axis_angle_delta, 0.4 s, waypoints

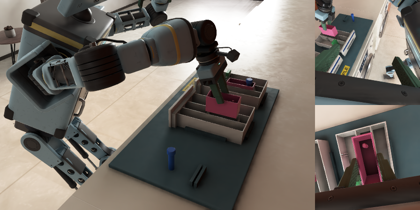R 609 -263 137, 37 -6 -93, -40 -91 -10, 39. L 374 91 341, -7 -84 -54, -95 21 -21, 110. Base. Camera 487 -1032 593, -9 84 -54, 100 8 -3

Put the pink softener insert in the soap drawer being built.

right position: 0.0 0.5 -0.4; rotation: 0.82 0.00 -0.58 0.3; gripper: 3.5
left position: 0.0 0.0 0.0
base: 0.0 0.0 0.0
